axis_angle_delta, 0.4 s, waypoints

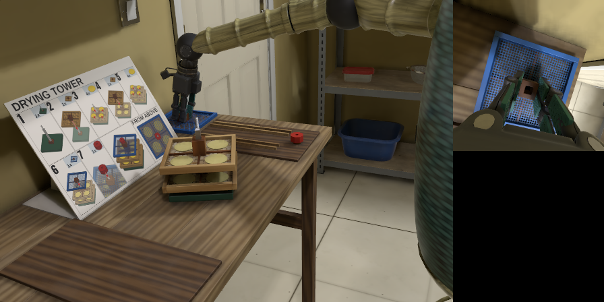R 1047 -291 32, 26 3 -97, 21 -98 2, 29. Camera 1 714 560, 59 -69 -43, -78 -63 -7

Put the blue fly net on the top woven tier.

position: 0.0 0.0 0.8; rotation: 0.92 0.35 0.16 0.1; gripper: 0.0
